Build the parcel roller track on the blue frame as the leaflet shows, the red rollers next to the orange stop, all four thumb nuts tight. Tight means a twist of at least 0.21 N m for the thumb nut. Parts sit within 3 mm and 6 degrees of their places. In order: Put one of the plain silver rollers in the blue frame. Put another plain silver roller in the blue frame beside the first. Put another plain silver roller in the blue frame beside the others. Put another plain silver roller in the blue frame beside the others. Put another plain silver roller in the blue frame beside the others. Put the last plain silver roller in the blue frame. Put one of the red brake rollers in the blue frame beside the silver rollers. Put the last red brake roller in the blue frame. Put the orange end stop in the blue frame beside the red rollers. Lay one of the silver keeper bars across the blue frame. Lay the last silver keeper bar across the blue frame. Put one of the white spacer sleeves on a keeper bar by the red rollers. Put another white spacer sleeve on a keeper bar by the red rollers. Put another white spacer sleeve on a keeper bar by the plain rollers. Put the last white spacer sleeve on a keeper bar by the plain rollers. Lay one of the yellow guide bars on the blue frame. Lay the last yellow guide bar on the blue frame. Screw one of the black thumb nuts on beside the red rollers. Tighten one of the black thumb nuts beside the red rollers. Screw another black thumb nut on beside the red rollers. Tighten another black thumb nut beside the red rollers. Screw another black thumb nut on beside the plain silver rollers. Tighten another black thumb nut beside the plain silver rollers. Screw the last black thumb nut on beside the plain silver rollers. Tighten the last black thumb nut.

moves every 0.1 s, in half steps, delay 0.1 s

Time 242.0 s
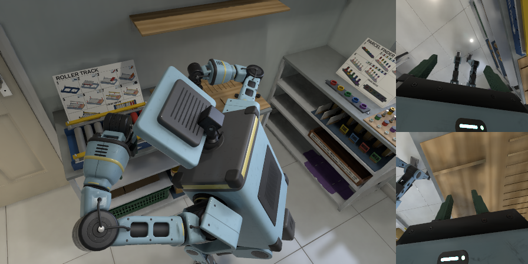C549 R518749523499600500456500590044e593704526 L449706385500600501531499595110e447670310

R595502573
R598502572
R598502572e569494449
R595504573e559498453
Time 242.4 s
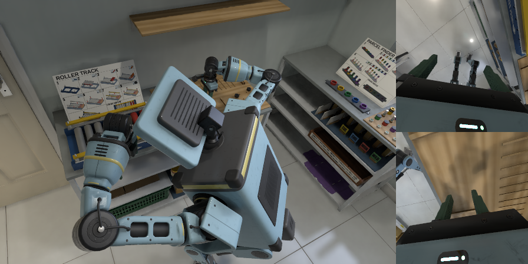C549 R539749539499600500456500590044e610702515 L449706385500600501531499595110e447670310

R595504573e547498458
R597506574e537500465
R597506574
R597508574
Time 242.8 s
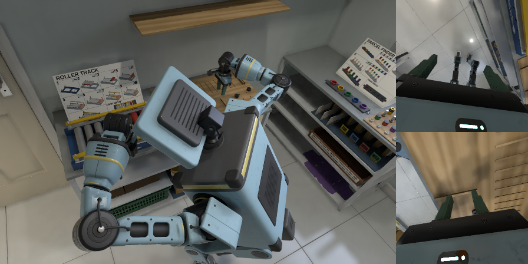C549 R560751555499600500456500590044e619701507 L449706385500600501531499595110e447670310

R596508572e515500483
R595510571e509506491
R595510573e499502502
R595514573e495504506
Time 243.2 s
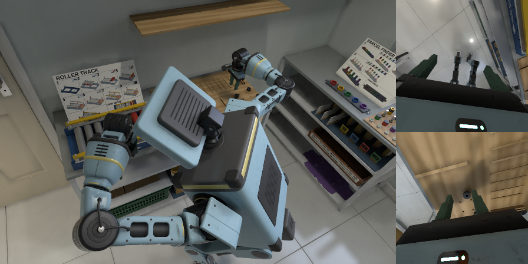C549 R581753571499600499456500590044e621702505 L449706385500600501531499595110e447670310

R594516573
R588518570
R582520565501498498500
R568522553
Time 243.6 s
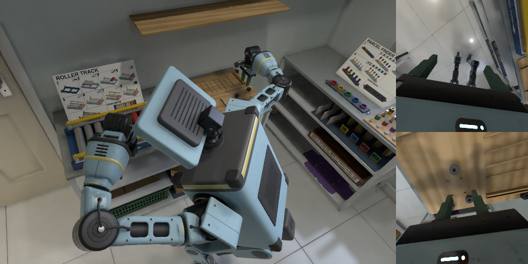C549 R599757585499600499455500590044e617702509 L449706385500600501531499595110e447670310

R548522539
R529518527e481514515
R516516517
R506512510
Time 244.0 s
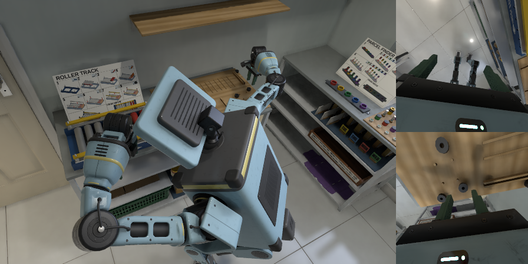C549 R606761590500600500455500589044e613705513 L449706385500600501531499595110e447670310

R501506503
R497502501
hold
hold
R497524501
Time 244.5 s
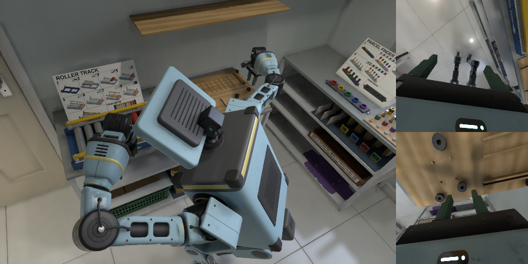C549 R605761590500600500455500589044e612705513 L449706385500600501531500595110e447670311

R497546501
R498558499
R500556500
R500540500
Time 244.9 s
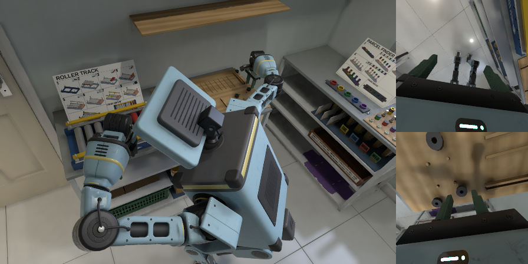C549 R605771590500600500455500589044e611708514 L449706385500600501531500595110e447670311

R500520500
R500508500
hold
hold
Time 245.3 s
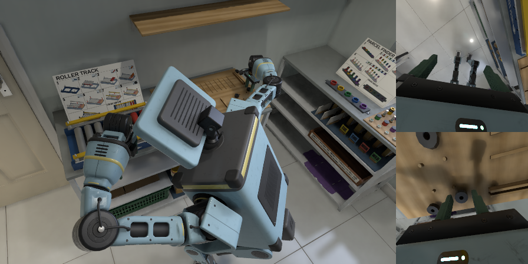C549 R605775591500600500455500589044e611709514 L449706385500600501531500595110e447670311

hold
R501500498500500500474
hold
hold
hold
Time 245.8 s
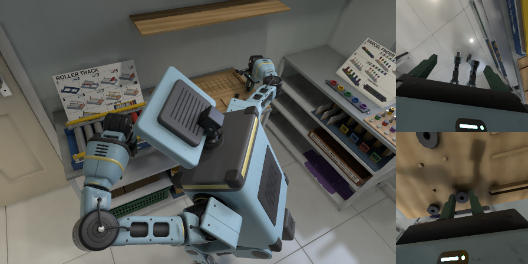C549 R605775590500600500455500589028e611709514 L449706385500600501531500595110e447670311

R500488500
R500470500e504498495
R495450496500496500500
R487434489500490500500
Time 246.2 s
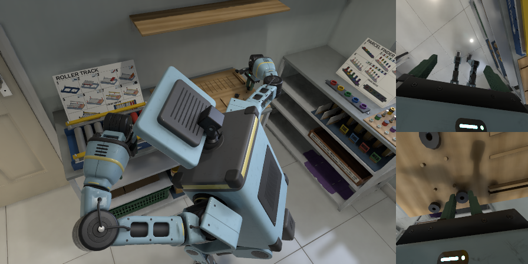C549 R605771590500600500455500589028e612708513 L449706385500600500531500595110e447670311

R469428476500482500500
R448432461499474502500
R433442450499468502500e527486473
R426450442498466499500e523492476
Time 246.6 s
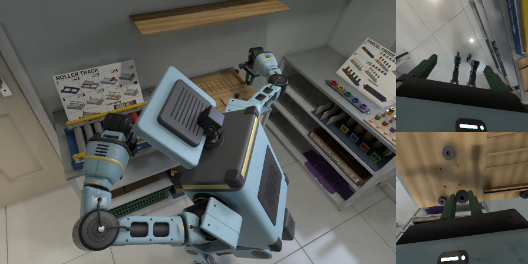C549 R595755582499600501439499579028e618702508 L449706385500600500531500595110e447670311

R421460439498464499500e519494478
R419466438499462502500e511490487
R417472437499460502500e506496492
R416476435497458501500e500500500
